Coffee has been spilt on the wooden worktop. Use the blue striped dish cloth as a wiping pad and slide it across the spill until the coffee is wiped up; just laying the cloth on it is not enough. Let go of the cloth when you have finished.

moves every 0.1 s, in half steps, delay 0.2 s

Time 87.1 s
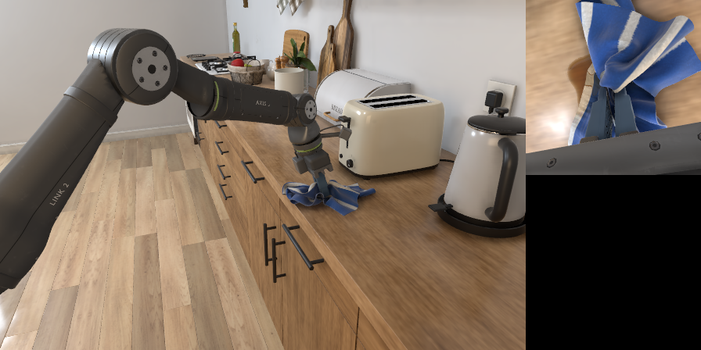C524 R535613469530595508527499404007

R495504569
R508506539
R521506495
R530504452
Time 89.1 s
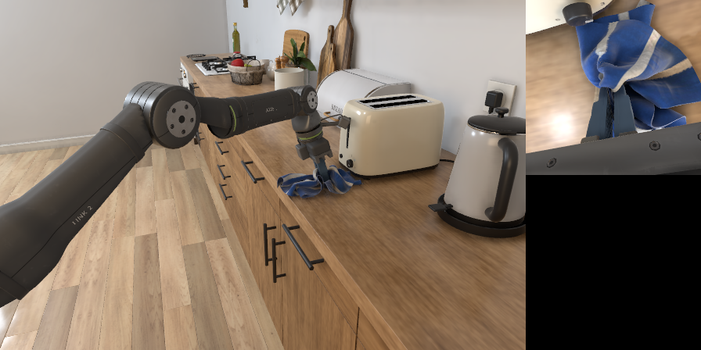C524 R541613487530595508528500404005

R537504395
R536504382
R534504378
R534504378
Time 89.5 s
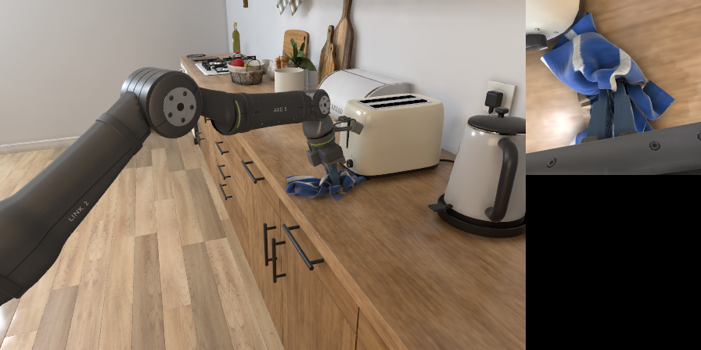C524 R549613467530595509528500404005

R535504381
R541504383
R548504385
R553504396
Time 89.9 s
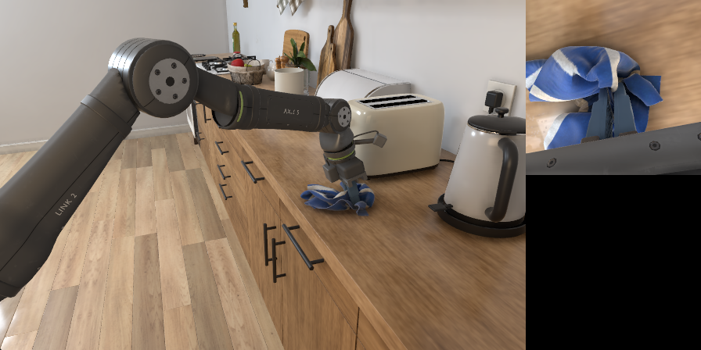C524 R555613447530595509528500404005

R551504411
R535504441
R516504472
hold
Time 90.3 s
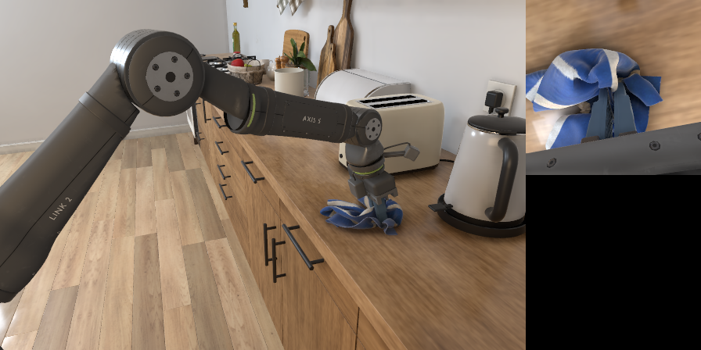C524 R565613429530595509528500404005

hold
R501500498500500500533
R501496498500500500540
R500494500500500500540
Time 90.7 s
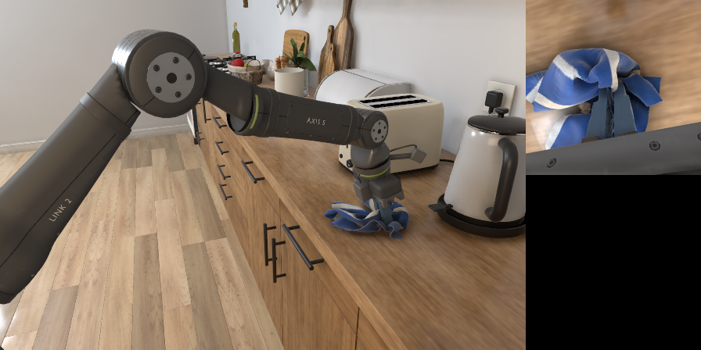C524 R565613429530595509528500404005

R499494502499500502540
R500490500500500500540
R500480500500500500540
R500460500500500500540
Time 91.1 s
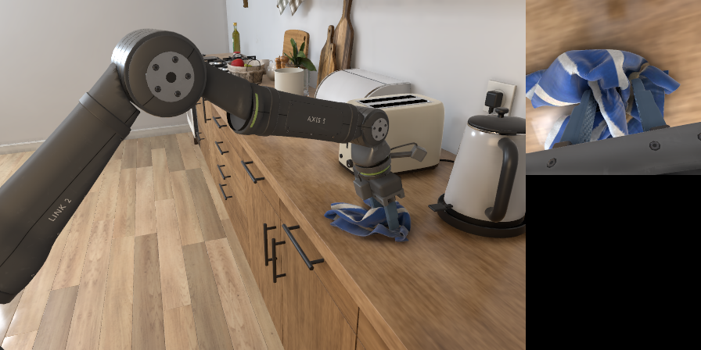C524 R565611429530595509528500404051

R497440501500500500537
R488414497
R477400494
R463396490
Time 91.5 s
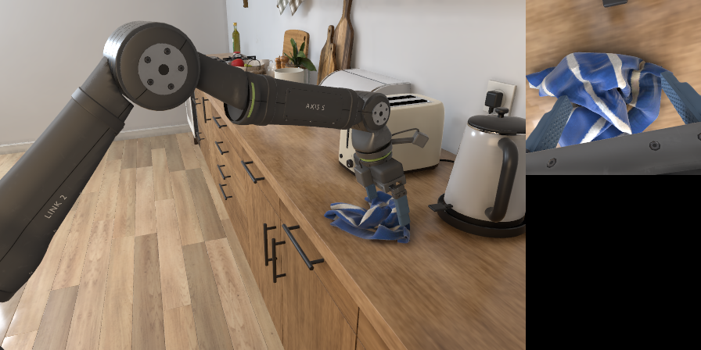C524 R563597428530595509528500404110

R453402487
R451422486
R456444487
R471470493
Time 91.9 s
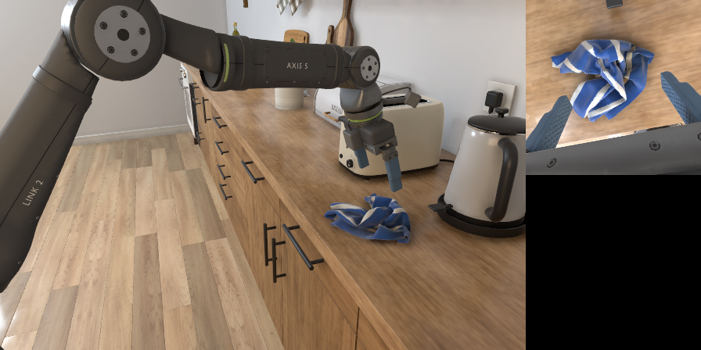C524 R554579426530595509528500404110

hold
hold
hold
hold
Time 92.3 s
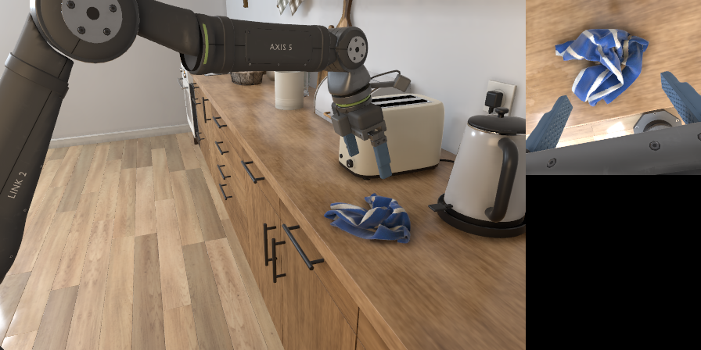C524 R552576425530595509528500404110

hold
hold
hold
hold
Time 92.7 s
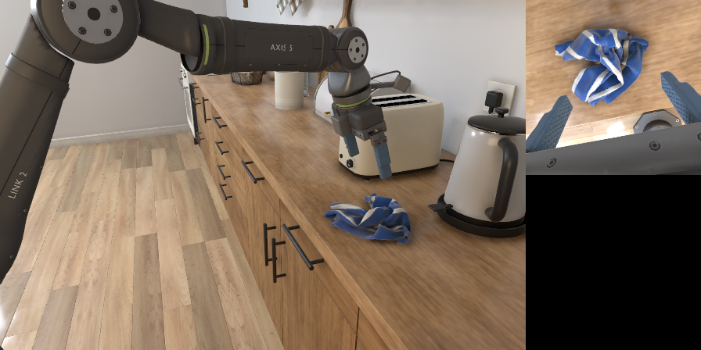C524 R552576425530595509528500404110

hold
hold
hold
hold
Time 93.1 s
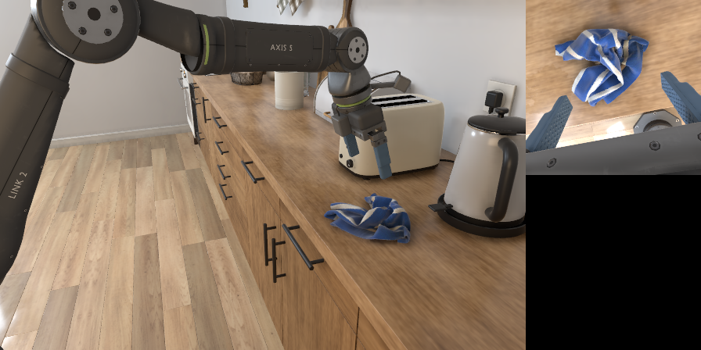C524 R552576425530595509528500404110

hold
hold
hold
hold
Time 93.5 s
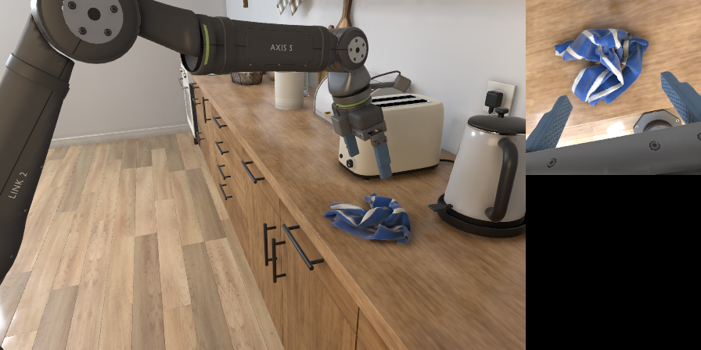C524 R552576425530595509528500404110

done
